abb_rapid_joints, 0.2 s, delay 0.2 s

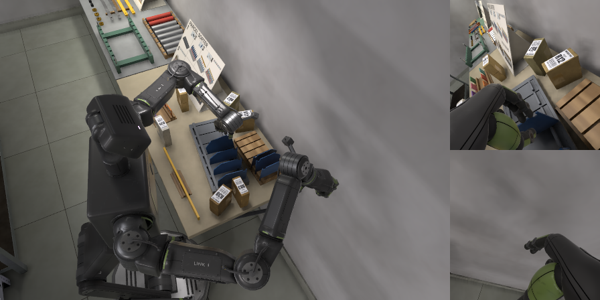R joints 89 25 -60 83 -126 96 -133, 602 -116 376, 0 0 -100, 100 0 0, 96, tips 15 -12 123, 23 106 124, 6 106 125, -10 40 66, -21 39 60. L joints 89 53 -101 112 68 -110 157, 427 328 165, 7 -3 -100, 14 -99 4, 16, tips 15 -31 124, 24 -62 125, 6 -62 125, -10 -41 66, -21 -39 60. Torso joints 450. Base. Camera 201 -584 1326, 13 58 -81, 98 -21 1
T_ROB_R: MoveAbsJ [88.7,24.5,-59.9,82.7,-125.7,95.6,-133.0], vmax, fine, tool0;
T_ROB_R: g_MoveTo 96.0;
T_ROB_R: Set_thumb [15.0,-12.3,123.0];
T_ROB_R: Set_index [23.2,105.5,124.3];
T_ROB_R: Set_middle [6.1,106.3,125.3];
T_ROB_R: Set_ring [-9.7,40.5,66.4];
T_ROB_R: Set_little [-21.5,38.9,59.5];
T_ROB_L: MoveAbsJ [88.6,53.4,-100.8,111.8,67.8,-110.2,156.6], vmax, fine, tool0;
T_ROB_L: g_MoveTo 15.7;
T_ROB_L: Set_thumb [15.2,-31.4,124.2];
T_ROB_L: Set_index [24.1,-62.3,125.1];
T_ROB_L: Set_middle [6.2,-61.9,125.0];
T_ROB_L: Set_ring [-9.7,-40.5,66.3];
T_ROB_L: Set_little [-21.4,-38.6,59.9];
Set_torso [450.1];
Set_base [0.0,0.0,0.0];

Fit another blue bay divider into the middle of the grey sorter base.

T_ROB_R: MoveAbsJ [88.7,24.4,-59.9,82.4,-125.8,95.5,-133.2], vmax, fine, tool0;
T_ROB_R: Set_thumb [14.9,-12.0,123.1];
T_ROB_R: Set_index [23.1,105.6,124.3];
T_ROB_R: Set_middle [5.9,106.3,125.3];
T_ROB_R: Set_ring [-9.7,40.6,66.5];
T_ROB_R: Set_little [-20.6,39.1,59.2];
T_ROB_L: MoveAbsJ [87.0,59.7,-101.7,118.9,65.7,-109.8,156.2], vmax, fine, tool0;
T_ROB_L: g_MoveTo 15.5;
T_ROB_L: Set_thumb [15.2,-32.0,123.9];
T_ROB_L: Set_index [24.1,-62.5,125.0];
T_ROB_L: Set_middle [6.2,-62.0,125.0];
T_ROB_L: Set_ring [-9.8,-40.6,65.5];
T_ROB_L: Set_little [-21.2,-38.6,59.9];
